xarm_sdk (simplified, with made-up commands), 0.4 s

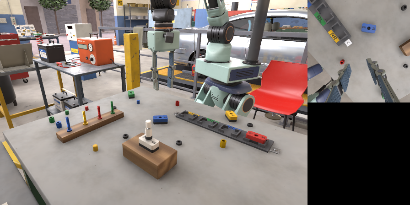R 484 233 986, 0 1 -100, 100 3 0, 46. Base. Camera 793 847 1201, -37 -84 -39, -91 40 -1
arm.set_servo_cartesian([484.3, 233.5, 985.7, -179.8, -0.5, 92.0])
arm.set_gripper_position(286)
base.move(0.0, 0.0, 0.0)

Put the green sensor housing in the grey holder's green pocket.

arm.set_servo_cartesian([524.6, 138.3, 985.7, -179.9, -0.2, 85.7])
